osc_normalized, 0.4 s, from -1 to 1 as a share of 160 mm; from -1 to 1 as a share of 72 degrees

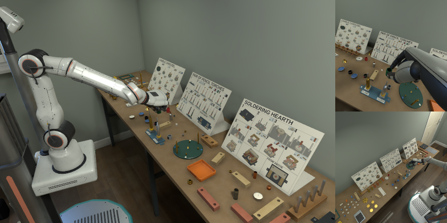R 565 58 217, 9 44 -89, 95 24 21, 0, tips 21 66 175, 21 105 178, 9 64 89, -15 61 80, -31 60 73. Base. Camera 299 -1078 827, 25 84 -48, 95 -31 -7

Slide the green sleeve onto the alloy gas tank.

[-0.001, 0.003, -0.066, 0.000, 0.000, 0.000, 1.00, 0.000, 0.000, 0.000, 0.000, 0.000, 0.000, 0.000, 0.000, 0.000, 0.000, 0.000, 0.000, 0.000, 0.000, 0.000, 0.000, 0.000, 0.000]
